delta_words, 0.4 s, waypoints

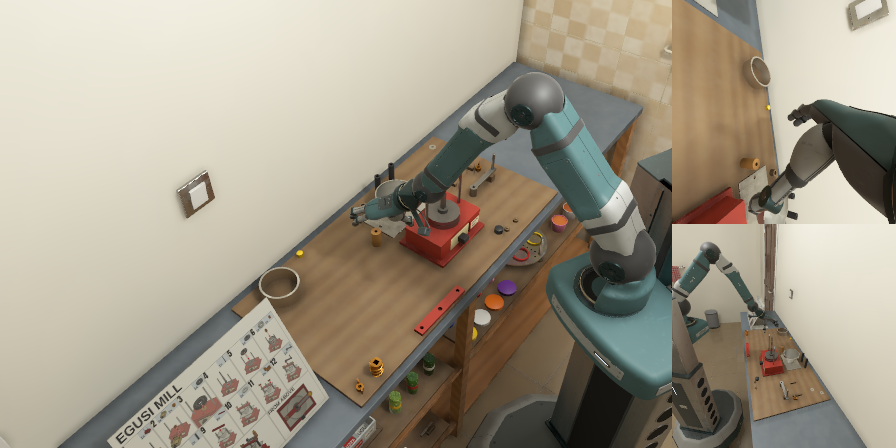R 20 1178 1159, 5 91 42, -99 0 13, 96, tips 15 -22 117, 21 116 118, 4 116 119. Base. Camera 1378, -6 71 70, 100 8 0

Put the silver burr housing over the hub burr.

R left 142 down 52 near 41 ccw 10t500499500i500500500m500500500
